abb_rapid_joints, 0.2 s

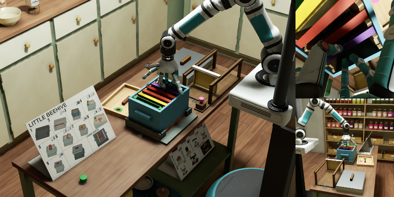R joints -29 22 112 0 46 119, 492 237 176, 1 0 -100, 0 -100 0, 23, tips 0 -20 145, 112 -37 130, 11 16 145, -11 16 145, -112 -37 129. Torso joints 690. Base. Camera -604 1850 1488, 49 -65 -58, -80 -60 0
MoveAbsJ [-28.6,21.9,111.8,0.0,45.5,118.9], vmax, fine, tool0;
g_MoveTo 23.3;
Set_thumb [0.0,-20.3,145.5];
Set_index [111.8,-36.6,129.5];
Set_middle [10.9,16.0,145.4];
Set_ring [-10.6,16.1,145.3];
Set_little [-111.7,-36.7,129.1];
Set_torso [690.5];
Set_base [0.0,0.0,0.0];

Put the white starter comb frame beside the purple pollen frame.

MoveAbsJ [-26.5,14.3,118.7,-1.6,41.1,117.9], vmax, fine, tool0;
g_MoveTo 28.1;
Set_thumb [0.0,-22.3,146.5];
Set_index [112.1,-36.7,129.3];
Set_middle [12.1,17.6,146.1];
Set_ring [-12.9,18.0,146.3];
Set_little [-111.2,-36.5,130.4];
